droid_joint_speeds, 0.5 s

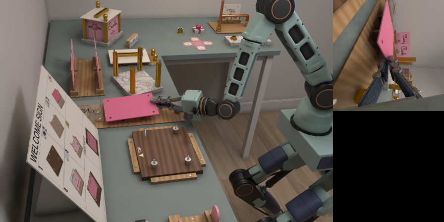R joints 19 35 19 133 39 -72 62, 583 -176 45, 76 -60 -23, 30 0 95, 5. Torso joints 187. Base. Camera 823 893 761, -21 -80 -57, -97 21 6

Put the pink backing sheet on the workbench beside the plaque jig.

[-0.01, -0.33, 0.05, 0.04, 0.17, 0.21, -0.15, 1.00, 0.000, 0.000, 0.000, 0.000]
